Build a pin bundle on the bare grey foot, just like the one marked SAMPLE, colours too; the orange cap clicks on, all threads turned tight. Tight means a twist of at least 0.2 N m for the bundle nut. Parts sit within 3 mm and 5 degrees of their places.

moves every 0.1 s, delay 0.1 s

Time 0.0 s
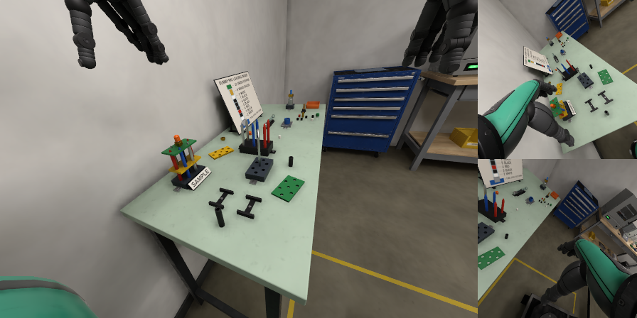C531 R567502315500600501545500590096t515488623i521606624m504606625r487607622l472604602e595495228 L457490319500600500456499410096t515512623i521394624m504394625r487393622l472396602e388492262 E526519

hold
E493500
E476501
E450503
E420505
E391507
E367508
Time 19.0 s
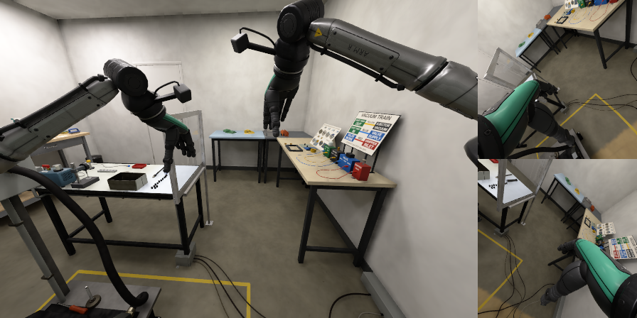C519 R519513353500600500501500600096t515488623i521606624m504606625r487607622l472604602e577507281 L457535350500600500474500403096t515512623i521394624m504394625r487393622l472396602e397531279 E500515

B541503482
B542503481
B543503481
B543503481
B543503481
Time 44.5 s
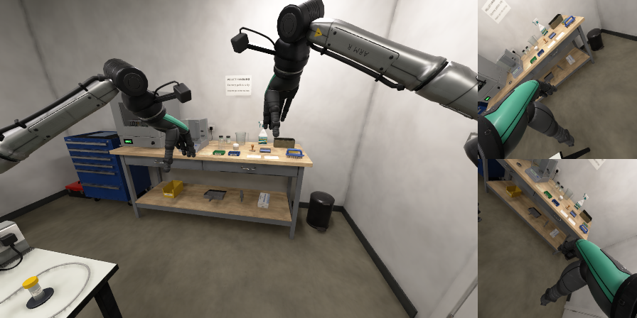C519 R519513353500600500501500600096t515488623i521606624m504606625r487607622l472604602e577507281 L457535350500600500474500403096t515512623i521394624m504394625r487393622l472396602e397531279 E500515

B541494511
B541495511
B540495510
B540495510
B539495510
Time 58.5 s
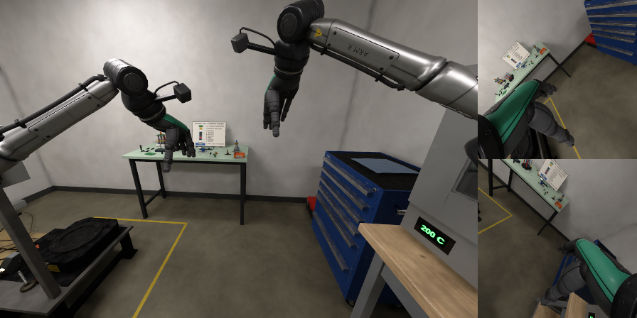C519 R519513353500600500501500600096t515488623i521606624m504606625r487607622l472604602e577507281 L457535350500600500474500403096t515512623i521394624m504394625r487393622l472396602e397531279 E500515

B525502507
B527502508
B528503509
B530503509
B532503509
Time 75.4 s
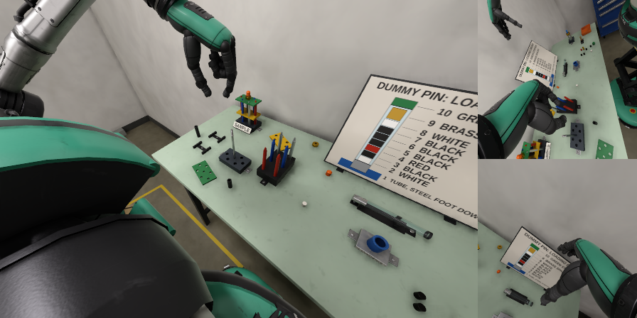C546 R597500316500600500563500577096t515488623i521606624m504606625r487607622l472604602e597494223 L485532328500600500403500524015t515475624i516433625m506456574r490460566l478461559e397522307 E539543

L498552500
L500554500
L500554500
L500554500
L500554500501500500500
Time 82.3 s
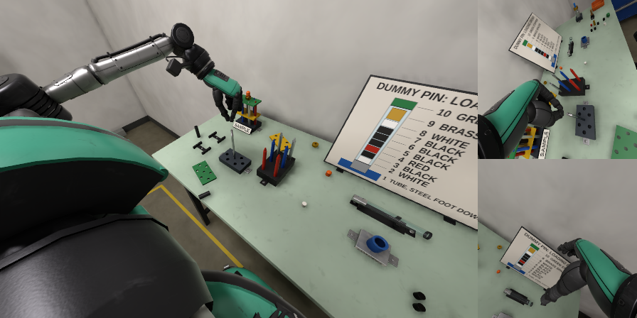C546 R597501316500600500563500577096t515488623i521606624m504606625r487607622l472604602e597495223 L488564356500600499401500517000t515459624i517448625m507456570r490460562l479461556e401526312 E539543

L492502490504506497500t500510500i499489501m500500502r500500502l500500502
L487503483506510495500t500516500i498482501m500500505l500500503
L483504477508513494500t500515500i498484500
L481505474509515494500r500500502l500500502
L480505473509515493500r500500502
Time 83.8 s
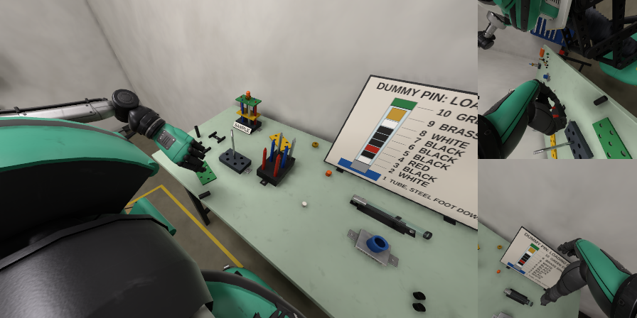C546 R597501316500600500563500577096t515488623i521606624m504606625r487607622l472604602e597495223 L462585322546584528443504582019t515477624i515430626m507456574r490460566l479461559e382520268 E539543

L488541485507512495500
L492542490504508497500
L496536496502504499500
L498527499
L499514500
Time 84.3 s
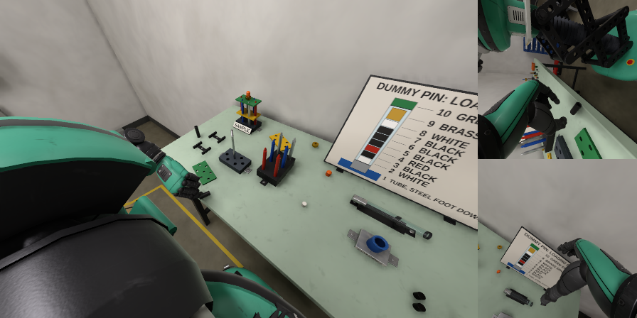C546 R597501316500600500563500577096t515488623i521606624m504606625r487607622l472604602e597495223 L459604318554579528454500589019t515477624i515430626m507456574r490460566l479461559e381523269 E539543

L500505500
hold
hold
L500499500
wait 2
L502507499
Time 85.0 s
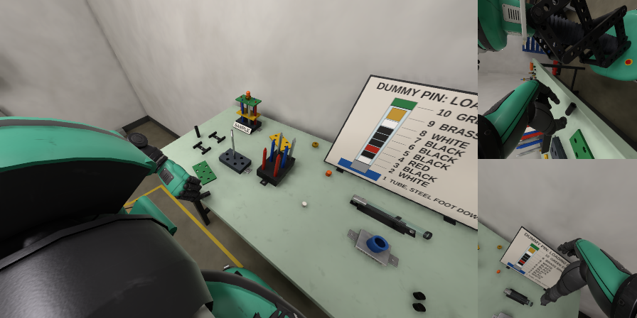C546 R597501316500600500563500577096t515488623i521606624m504606625r487607622l472604602e597495223 L459606318554580528454500589019t515477624i515430626m507456574r490460566l479461559e382523271 E539543

L504514499
L504516500500500501500
L501514501
L500509500
hold
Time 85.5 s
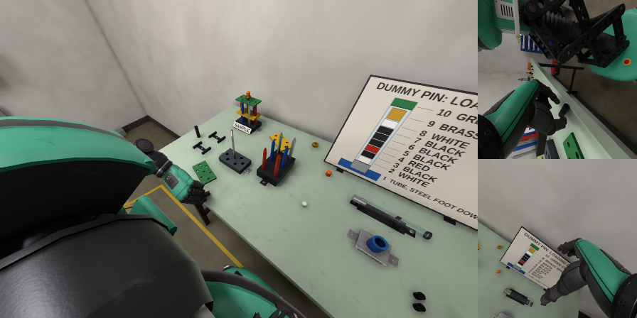C546 R597501316500600500563500577096t515488623i521606624m504606625r487607622l472604602e597495223 L460613318553580528454500589019t515477624i515430626m507456574r490460566l479461559e382525276 E539543

L500500499
hold
L500500500
L500501500
L500503500
L500504500
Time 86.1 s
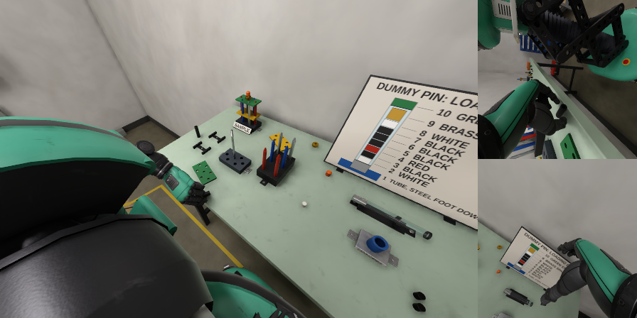C546 R597501316500600500563500577096t515488623i521606624m504606625r487607622l472604602e597495223 L460613318553580528454500589019t515477624i515430626m507456574r490460566l479461559e382525276 E539543

L500503500
L500499500
Lt500499500
hold
hold
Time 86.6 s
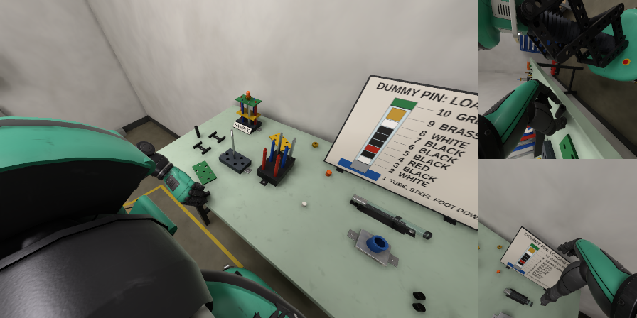C546 R597501316500600500563500577096t515488623i521606624m504606625r487607622l472604602e597495223 L460614318553580528454500589019t515477624i515430626m507456574r490460566l479461559e382525276 E539543

L500500500
hold
Lt500498500i500504500
Lt500496500i500505500
Li500506500
Lt500496501i500506500
Li501506500
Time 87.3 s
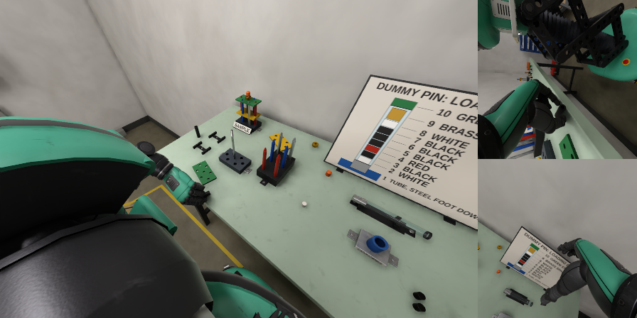C546 R597501316500600500563500577096t515488623i521606624m504606625r487607622l472604602e597495223 L460614318553580528454500589012t515472624i515435626m507456574r490460566l479461559e382525277 E539543

Lt500496500i501506500
Lt500494500i501508500
Lt500494499i501508499
Lt500495500i501509499
Lt500495498i501509497
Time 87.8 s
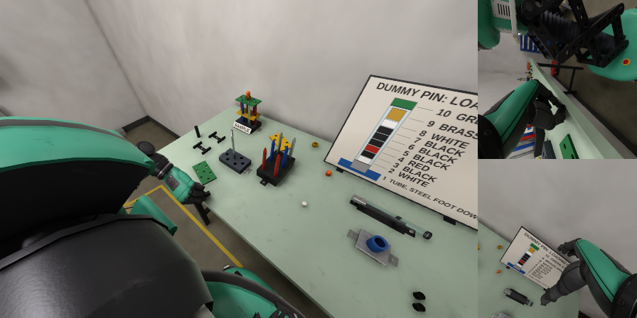C546 R597501316500600500563500577096t515488623i521606624m504606625r487607622l472604602e597495223 L460614318553580528454500589004t515468625i515441627m507456574r490460566l479461559e382525277 E539543

Lt501487496i503516494m500501497r500500498l500500498
Lt502480492i504522490m500500497r500500497
Lt503478492m500500497l501500497
Li503522491m500500497r500500497
Lm500500497r500500497l501499498
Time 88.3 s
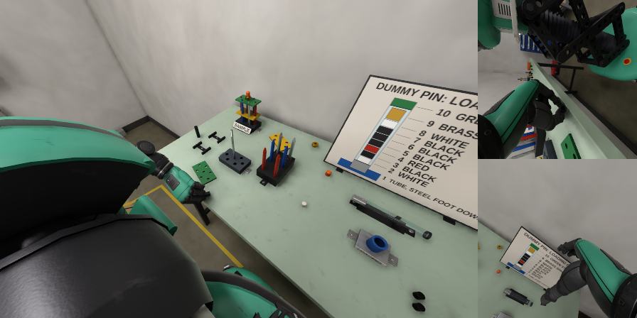C546 R597501316500600500563500577096t515488623i521606624m504606625r487607622l472604602e597495224 L460613318553580528454500589002t513466624i520444626m507456571r490460563l479461557e382525277 E539543

Lt506480493m500500497l500500498
Lt506482494i503518493m500500497r500500497l500500498
L500499500t505483494m500500497l500500498
L501495500t503481493i503520492m500500497r500499497l500499498
L501491501499499500500t503479493i503522491m500500497l500499498
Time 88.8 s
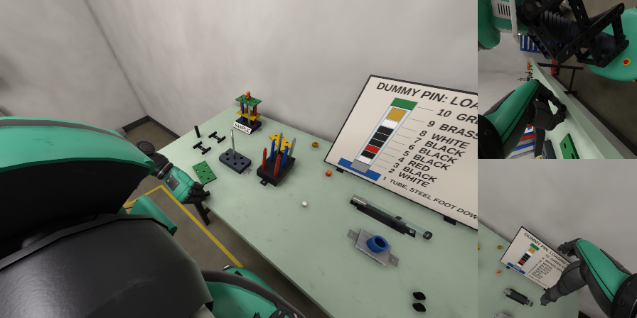C546 R597501316500600500563500577096t515488623i521606624m504606625r487607622l472604602e597495223 L460613318553580528454500589002t516467624i516443626m507456566r490460559l479460553e382525276 E539543

L504484505497498501500t502482494i504519493l500499498
L507478509495497503500t501488497i502513496m500499498r500499498
L512472513493496505500t501490497i502511496l500499499
L515469515491495506500r499499499
L514471515490494506500r499498499
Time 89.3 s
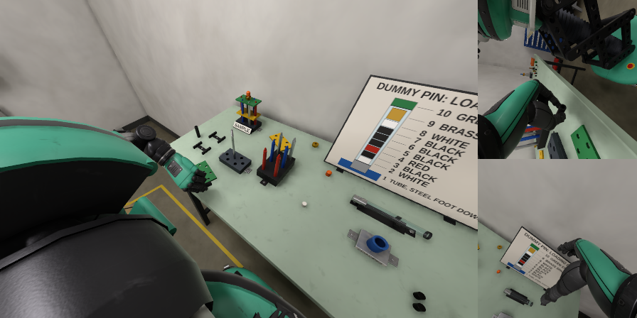C546 R597501316500600500563500577096t515488623i521606624m504606625r487607622l472604602e597495223 L464603322547585523449504586004t516467625i516443626m507455563r490459556l478459551e383524278 E539543

L512474514489493507500t502488496i502512496
L509478512489492507500
L507482510488492508500t501489497i501511497
L506484508487492508500
L506484509487492508500
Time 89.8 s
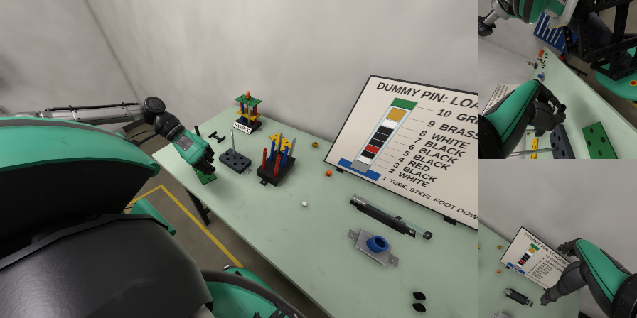C546 R597501316500600500563500577096t515488623i521606624m504606625r487607622l472604602e597495223 L469590328531595508436514575004t516467624i516442627m507455563r490457556l478458551e386523289 E539543

L506483509488492508500
L506484509488492508500
L505484509487492508500
L505484509487492509500
L506484509488492509500
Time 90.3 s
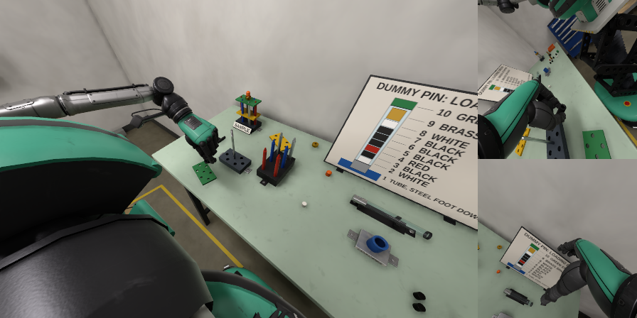C546 R597501316500600500563500577096t515488623i521606624m504606625r487607622l472604602e597495223 L471583332517598490424519562004t516467624i516442627m507455563r490457556l478458551e389524296 E539543

L506485509488492508500
L506485509487492508500
L505484509487492508500
L505484509488492508500
L505485509488493508500
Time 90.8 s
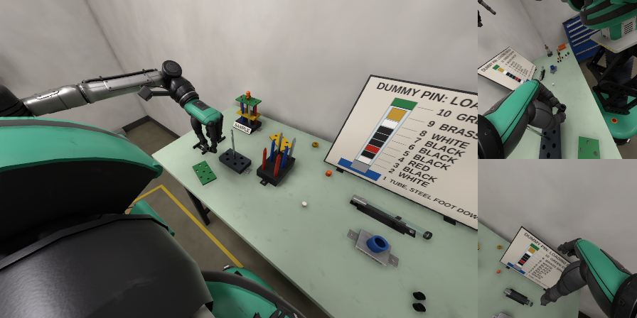C546 R597501316500600500563500577096t515488623i521606624m504606625r487607622l472604602e597495223 L473574336505595470413519546004t516467624i516442627m507455563r490457556l478458551e395525304 E539543

L505485509487493509500
L505485509487492509500
L505485509488492508500
L506486509488492508500
L506487510487492508500
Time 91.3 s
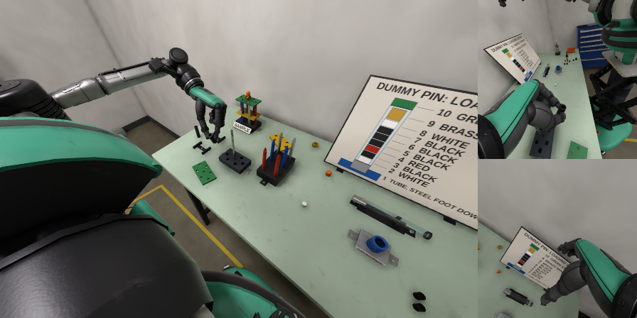C546 R597501316500600500563500577096t515488623i521606624m504606625r487607622l472604602e597495223 L476566340496586449405513529004t516467624i516442627m507455563r490457556l478458551e401528312 E539543

L507489512487492508500
L510495516488493508500t500490497i502512496
L513499520489493508500
L515502523489493508500t500489497
L516503524489493508500t500489497i502511496
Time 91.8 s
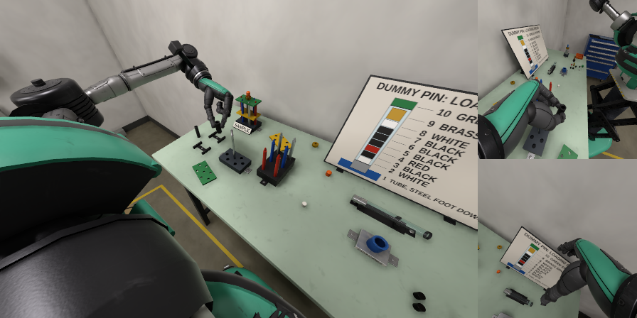C546 R597501316500600500563500577096t515488623i521606624m504606625r487607622l472604602e597495223 L482562349493569428401502512004t516467624i516443626m507455563r490457556l478458551e413532322 E539543

L515504523489493508500t500487496i502513495e529504517
L514505521490493507500t501485495i503515494
L510507515493495505500t502483495i503517494
L506509508496498503500t502481494i503519493
L502505504t502483495i502517494
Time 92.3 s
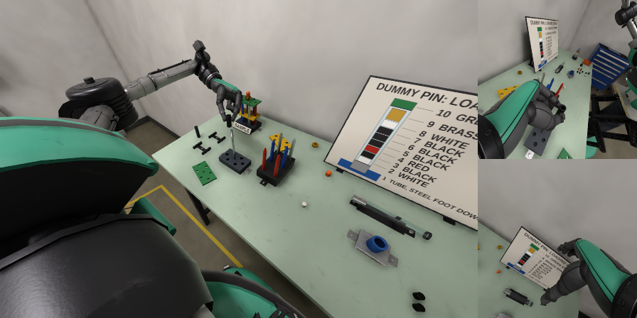C546 R597501316500600500563500577096t515488623i521606624m504606625r487607622l472604602e597495223 L488565358493557418400492503003t515467624i516443626m507455563r490457556l478458551e424534328 E539543

Lt502490497i502511496
L500500499
L500500499
hold
hold
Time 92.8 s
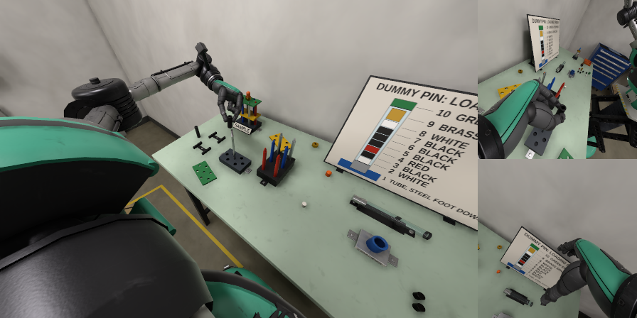C546 R597501316500600500563500577096t515488623i521606624m504606625r487607622l472604602e597495223 L488566359493556418400492503004t515468624i516443626m507455563r490457556l478458551e426535329 E539543

L500500500501499498500
L500501500503499495500
L500502500504500494500
L500502500503500495500
L501501500502500497500
hold
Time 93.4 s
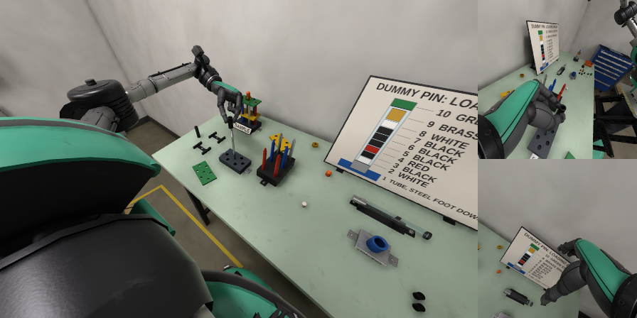C546 R597501316500600500563500577096t515488623i521606624m504606625r487607622l472604602e597495223 L489567359498560420400499502004t515468624i516443626m507455563r490457556l478458551e424535328 E539543

hold
hold
L499499500501500500500
L500499500503500500500
L500500500503500500500
L500503500
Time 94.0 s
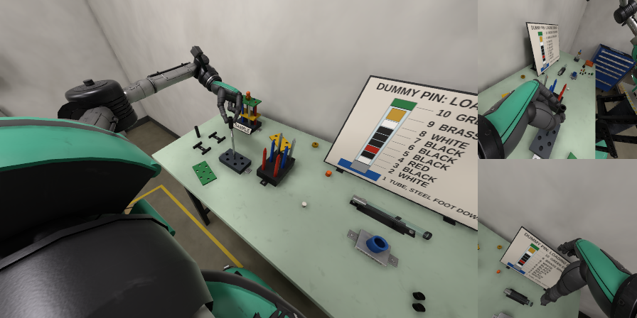C546 R597501316500600500563500577096t515488623i521606624m504606625r487607622l472604602e597495223 L489567359498562422400500502004t515468624i516443626m507455563r490457556l478458551e424535328 E539543

L500505500
L500505500
L500505500
L500505500
L500505500
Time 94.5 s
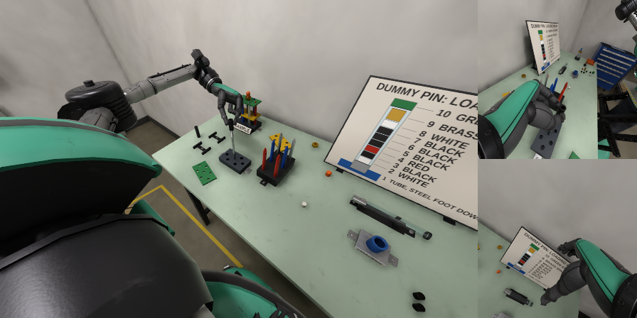C546 R597501316500600500563500577096t515488623i521606624m504606625r487607622l472604602e597495223 L489570359498563422400500502004t515468624i516443626m507455563r490457556l478458551e424536328 E539543

L500505500
L500504499
L500502499
hold
hold
